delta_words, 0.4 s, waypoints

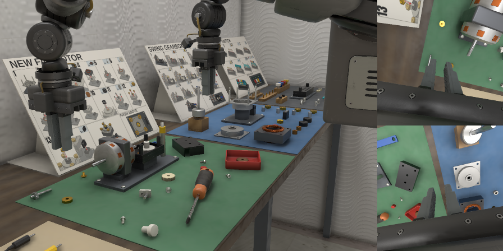R 56 194 1092, 0 100 0, 50 0 87, 19. L -264 243 750, 1 100 0, 90 -1 -44, 17. Base. Camera 345, 0 26 96, 100 1 0

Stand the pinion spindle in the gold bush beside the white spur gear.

R right 0 L left 41 down 47 near 32 cw 2 tipleft 1
